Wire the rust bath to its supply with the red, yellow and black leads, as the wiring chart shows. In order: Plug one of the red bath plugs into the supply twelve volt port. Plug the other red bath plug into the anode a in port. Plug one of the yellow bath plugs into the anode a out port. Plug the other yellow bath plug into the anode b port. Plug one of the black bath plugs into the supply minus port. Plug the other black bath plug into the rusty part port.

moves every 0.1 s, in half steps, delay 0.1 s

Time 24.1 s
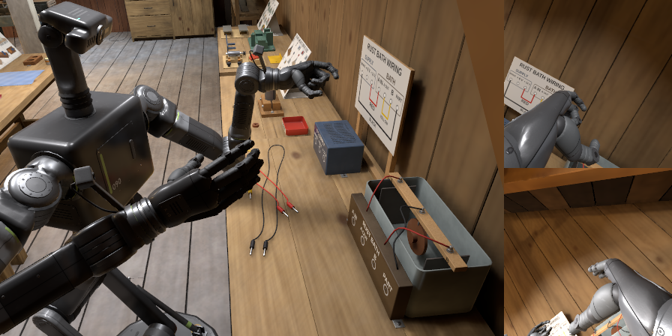C534 R483581378548491587577457453096t515488623i521606624m504606625r487607622l472604602e378617310 L543599488575530442434532432039t515490615i515416616m506457574r490460566l479461559e472665518

L482654522521500532500e413526596
L472656519523502533500e412512594
L462654520524504536500e413498593
L452652520524504536500e416486588
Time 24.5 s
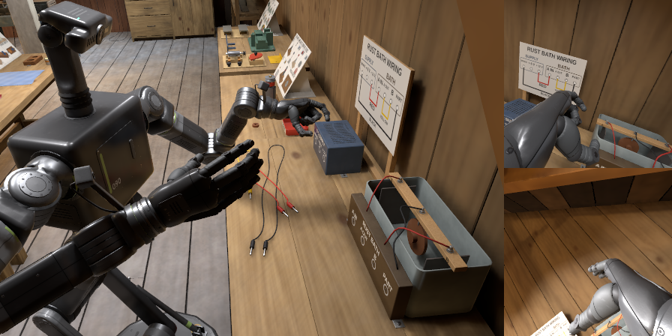C534 R483581378548491587577457453096t515488623i521606624m504606625r487607622l472604602e378617310 L539631492566555448428527437039t515490615i515416616m506457574r490460566l479461559e454671538

L443646521522504538500e423476582
L436636521521506537500e429466577
L432622521519508535500e437460568
L430612519519508533500e446456560
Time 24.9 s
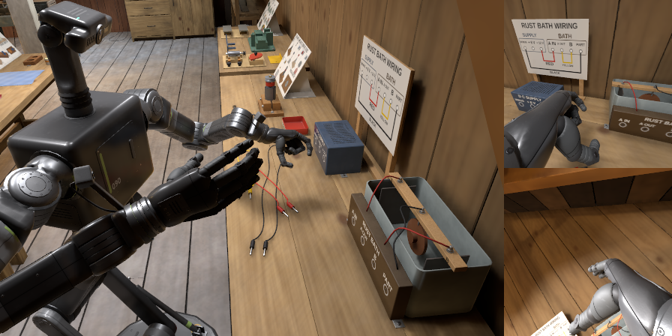C534 R483581378548491587577457453096t515488623i521606624m504606625r487607622l472604602e378617310 L526661497548576456420517443039t515490615i515416616m506457574r490460566l479461559e438667555

L430598519515506530500e457454551
L436582518515506528500e468456541
L442568516512506525500e476462534
L452552513509504521500e484466526
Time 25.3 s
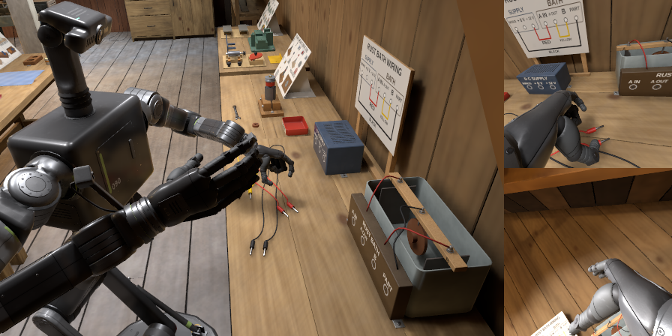C534 R482581379548491587577457453096t515488623i521606624m504606625r487607622l472604602e378617310 L511681501529589464415506448039t515490615i515416616m506457574r490460566l479461559e428658565

L463538511506502516500e487474518
L475524507505502511500e492482511
L489512502
hold
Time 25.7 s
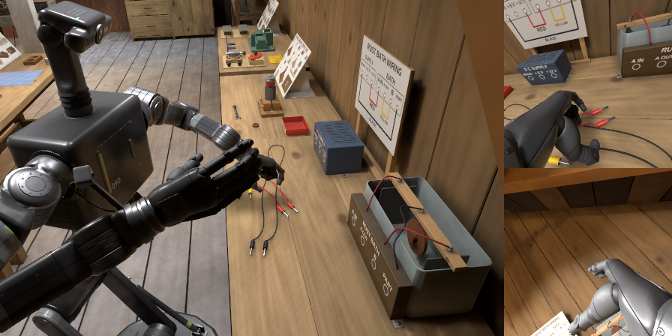C534 R482581378548491587577457453096t515488623i521606624m504606625r487607622l472604602e378617310 L504689503520592467414500450039t515490615i515416616m506457574r490460566l479461559e425653569

hold
hold
L502500501
hold
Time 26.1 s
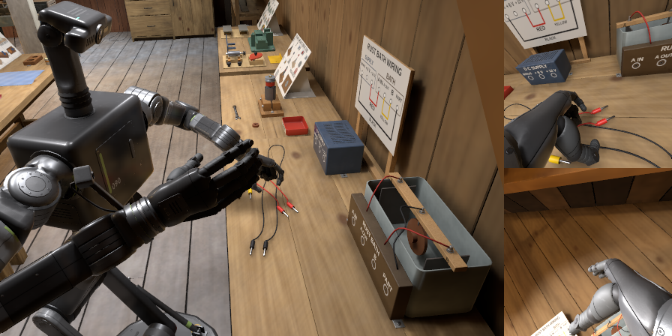C534 R482581378548491587577457453096t515488623i521606624m504606625r487607622l472604602e378617310 L504689503519592467414500450039t515490615i515416616m506457574r490460566l479461559e425652569

L501510491
L504526473
L505542455500498500500
L505550445
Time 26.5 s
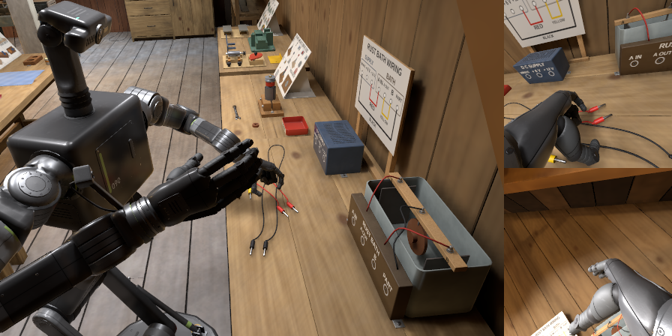C534 R482581379548491587577457453096t515488623i521606624m504606625r487607622l472604602e378617310 L504692500519592467414500449039t515490615i515416616m506457574r490460566l479461559e426656567

L504552442500498500500
L505550447500498500500
L503542461500498500500
L502536477e502522477
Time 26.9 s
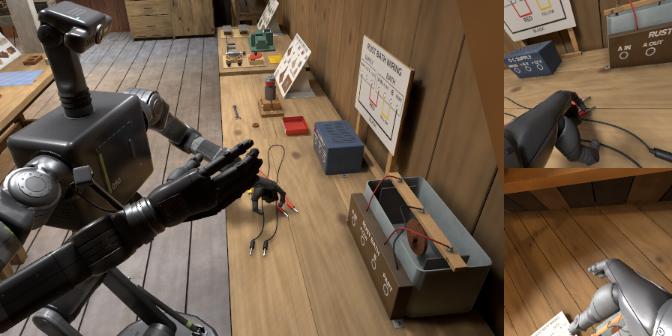C534 R483581378548491587577457453096t515488623i521606624m504606625r487607622l472604602e378617310 L505703489520592467415500448039t515490615i515416616m506457574r490460566l479461559e427669556

L501530491
L501526498
L494522501
L483514500
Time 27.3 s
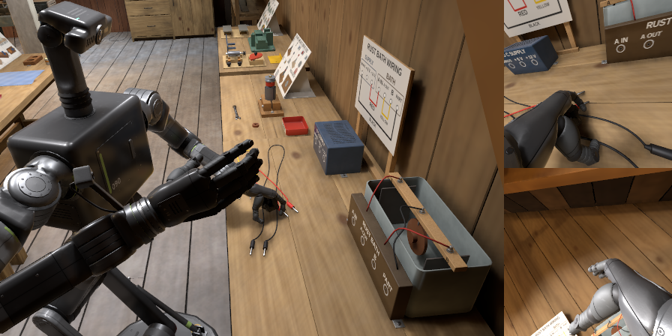C534 R483581378548491587577457453096t515488623i521606624m504606625r487607622l472604602e378617310 L505709487520592467415500448039t515490615i515416616m506457574r490460566l479461559e427672553

L472506498
L467502499
L464502499
L462502498t499502500
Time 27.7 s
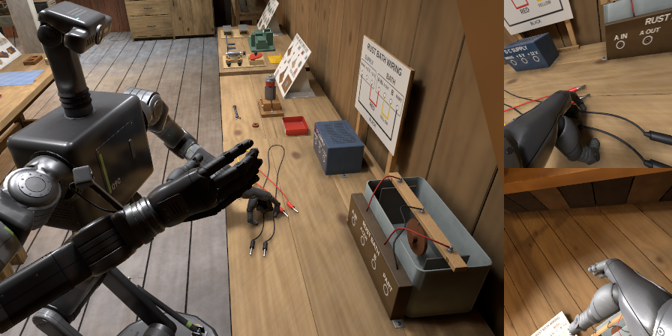C534 R482581378548491587577457453096t515488623i521606624m504606625r487607622l472604602e378617310 L499710486520592467415500448038t516489615i515415616m506457574r490460566l479461559e423673553

L470502498
Lt498502500
hold
Lt498502501
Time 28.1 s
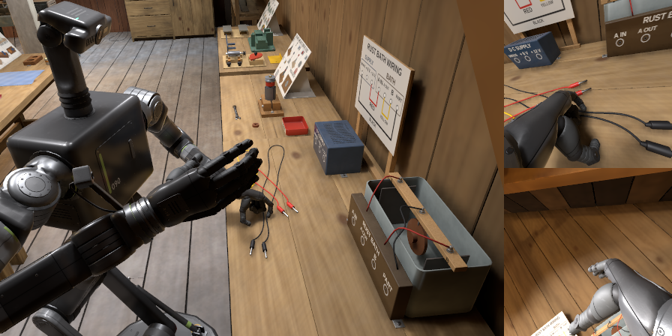C534 R482581378548491587577457453096t515488623i521606624m504606625r487607622l472604602e378617310 L495710486520592467415500448039t516490615i515415616m506457574r490460566l479461559e419672554

hold
L500500500t499499497i500503496
L502484501t501492491i501509491
L507466505t501488491i501512492e517490507
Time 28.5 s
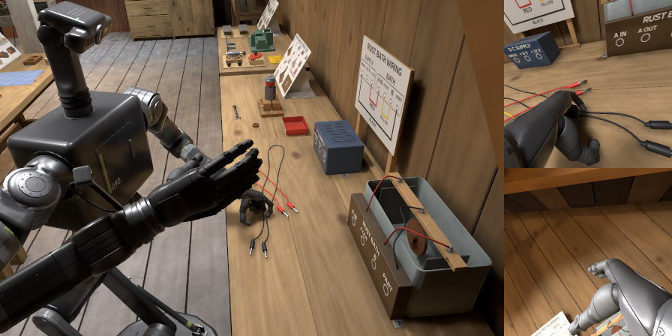C534 R482581378548491587577457453096t515488623i521606624m504606625r487607622l472604602e378617310 L494710486520592467415500448037t515489614i515418614m506457574r490460566l479461559e419672554

L516458516t502489495i502511496e523480516
L522468528i501503499
L528480537t500496499i500503499m500500499r500500499
L530488541t500503500i500502500m500500501r499500500
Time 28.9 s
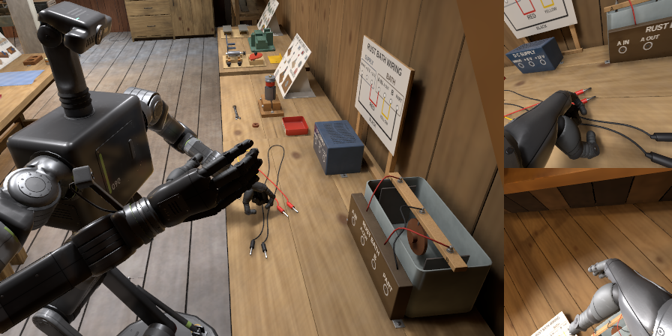C534 R482581378548491587577457453096t515488623i521606624m504606625r487607622l472604602e378617310 L497703490520592467415500448020t517477607i517429608m506457574r490460566l479461559e422669557

L532492542t500500499m500500501
L532492542t500499500i500500501r500500501
L532490542t500492498i501507497m500500498r500500499l500500499
L530490541t500499500i500501500m500500499r501500500l500500501e507464525
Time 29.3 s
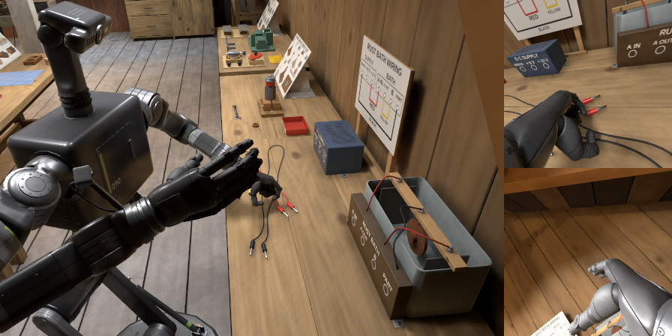C534 R482581378548491587577457453096t515488623i521606624m504606625r487607622l472604602e378617310 L504701498520592467415500448018t517476606i517431608m506457575r490460566l478461559e424663563

L528492540t500498500i500503500l501500500e508464523
L526494536t500501501i499497501m500500501r500500501l501500501
L517496521
Li500498500
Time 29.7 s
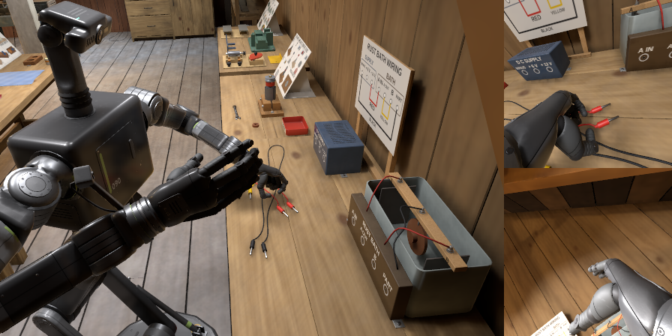C534 R483581378548491587577457453096t515488623i521606624m504606625r487607622l472604602e378617310 L509700506520592467415500448014t517474606i517433607m506457574r490460566l479461559e425656567

hold
hold
hold
hold
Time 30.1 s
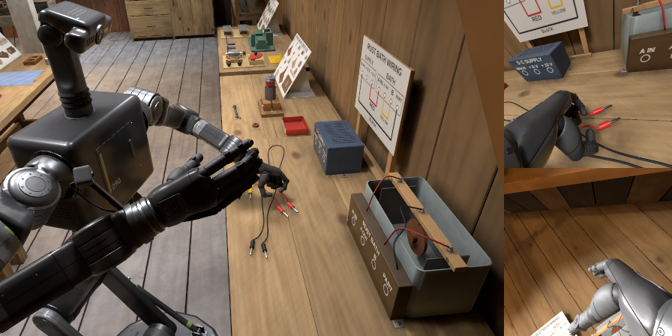C534 R482581378548491587577457453096t515488623i521606624m504606625r487607622l472604602e378617310 L509699506520592467415500448015t517474606i517431607m506457574r490460566l479461560e425655568

L502500497
hold
hold
hold
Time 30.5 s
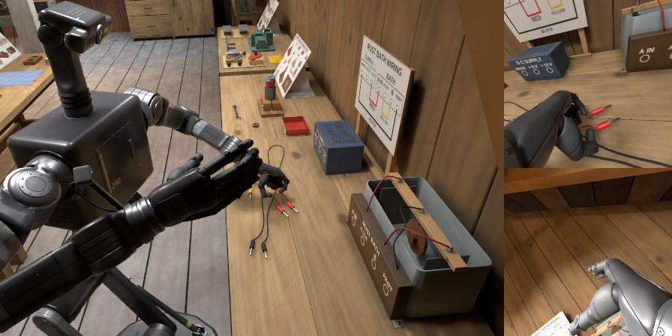C534 R482581378548491587577457453096t515488623i521606624m504606625r487607622l472604602e378617310 L509699505520592467415500448015t517474606i517431607m506457574r490460566l479461560e425656567

L505518486500498500500
L508534474
L509536470
L509530477
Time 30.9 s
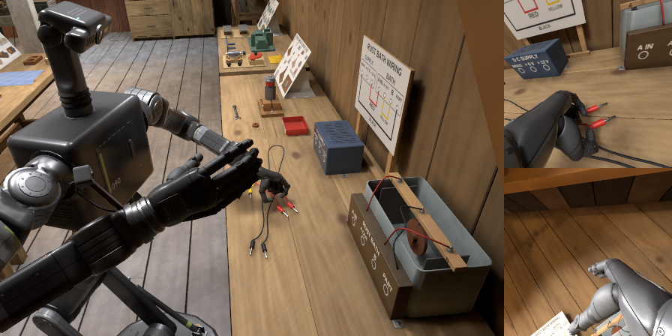C534 R482581379548491587577457453096t515488623i521606624m504606625r487607622l472604602e378617310 L510704502520592467415500447015t517474606i517431607m506457574r490460566l479461560e426660564

L507526483
L505524486
L501520491
L499518494
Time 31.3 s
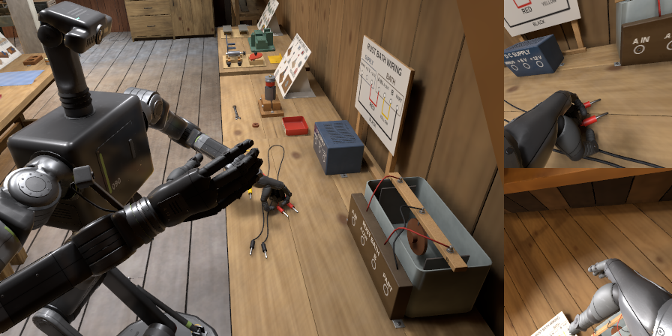C534 R483581378548491587577457453096t515488623i521606624m504606625r487607622l472604602e378617310 L511709499520592468415500447015t517474606i517431607m506457574r490460566l479461560e426666560

L497516498
L497514498
L498510499
hold
